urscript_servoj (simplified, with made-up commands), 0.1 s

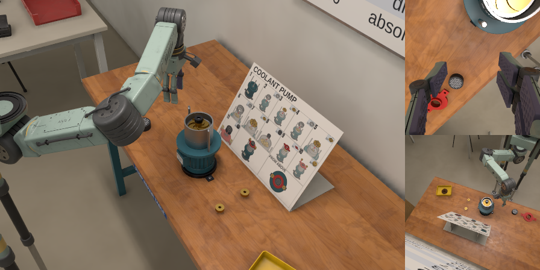R joints 43 111 -77 94 -67 101 97, 718 66 1003, 0 0 -100, -66 -75 0, 66. Torso joints 614. Base. Camera 393 -960 1809, 28 68 -68, 93 -38 0
servoj([0.7576, 1.9417, -1.3454, 1.6423, -1.1771, 1.7563, 1.6912])
rq_move(115)
set_torso([0.614])
set_base([0.000, 0.000, 0.0000])

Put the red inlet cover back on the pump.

servoj([0.6767, 1.9002, -1.3298, 1.6951, -1.2089, 1.7586, 1.4413])
rq_move(111)
set_base([0.000, 0.000, -0.0001])
